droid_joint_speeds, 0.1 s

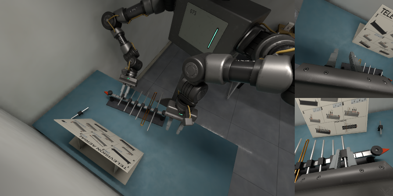R joints 60 41 -122 118 36 -49 -119, 498 -135 130, 73 41 -55, 49 -87 0, 18. L joints 119 25 -124 127 -70 -8 36, 491 241 311, 30 16 -94, 49 -87 0, 34. Torso joints 859. Base. Camera 745 313 861, -40 -39 -83, -77 63 8

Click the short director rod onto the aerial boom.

[-0.02, -0.01, 0.00, -0.03, 0.02, 0.03, -0.01, 1.00, 0.00, -0.01, 0.00, 0.00, 0.00, 0.00, 0.01, 0.69, 0.000, 0.000, 0.000, 0.00]
